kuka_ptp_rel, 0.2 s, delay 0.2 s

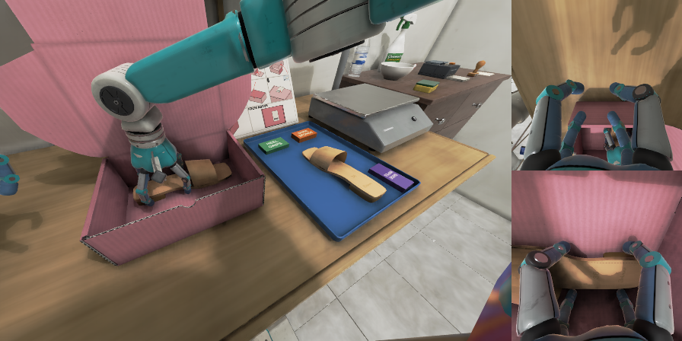R joints 72 7 -83 53 74 -65 16, 507 12 25, 10 7 -99, 68 72 12, 97, tips 0 -55 123, 55 0 124, 0 55 124, -55 0 123. L joints 98 52 -114 106 99 -54 -71, 436 214 146, -1 0 -100, 73 68 -1, 52, tips 0 33 123, 33 0 123, 0 -33 123, -33 0 123. Torso joints 479. Base. Head -29 41. Camera 151 -40 320, 66 -36 -66, -48 -88 0

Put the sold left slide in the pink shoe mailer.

R: PTP_REL {A1 3.20, A2 3.65, A3 2.38, A4 6.88, A5 1.01, A6 -4.45, A7 2.86}
R: GRIP(95.5)
